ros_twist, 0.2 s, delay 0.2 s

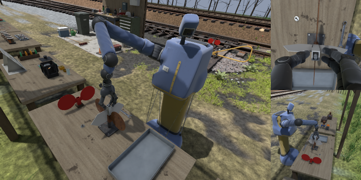R 722 -159 247, 0 0 -100, -100 0 0, 38, tips 0 -31 177, 15 29 178, -15 29 178. Base. Camera 1203 503 945, -63 -54 -56, -68 73 6

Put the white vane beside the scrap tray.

twist: {linear: {x: 0.002, y: 0.001, z: -0.002}, angular: {x: 0.00, y: 0.00, z: 0.00}}
gripper: {position: 0.026}
thumb: {thumb_x: 0.000, thumb_y: 0.011, thumb_z: 0.000}
index: {index_x: 0.000, index_y: -0.010, index_z: 0.000}
middle: {middle_x: 0.000, middle_y: -0.008, middle_z: 0.000}
cmd_vel: {linear: {x: 0.000, y: 0.000}, angular: {z: 0.00}}
